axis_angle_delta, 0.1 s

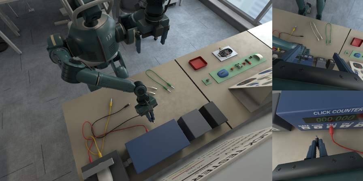R 586 97 62, 56 10 -82, 18 -98 1, 10. L 377 178 386, 0 0 -100, 0 100 0, 110. Base. Camera 769 -85 813, -44 21 -87, 44 90 0

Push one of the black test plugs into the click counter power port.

right position: 1.3 0.2 -1.3; rotation: 0.05 0.02 -1.00 9.4; gripper: 0.0
left position: 0.0 0.0 0.0
base: 0.0 0.0 0.0
